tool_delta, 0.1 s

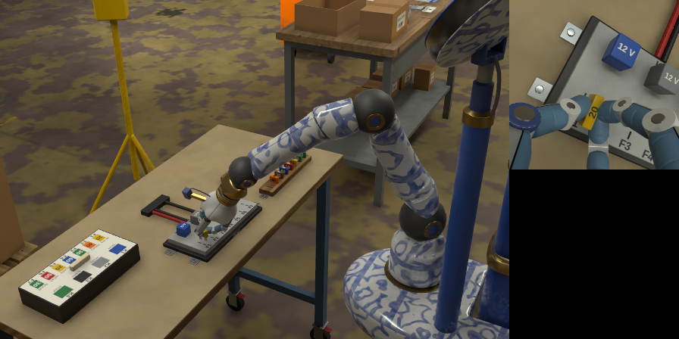R -166 955 1338, -46 84 28, 51 -1 86, 3, tips 0 -11 145, 5 7 143, -5 7 143. Base. Camera 1023, -2 50 86, 100 3 0

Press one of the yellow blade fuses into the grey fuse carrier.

R498499503500500500546t500536469i463474452m536475455
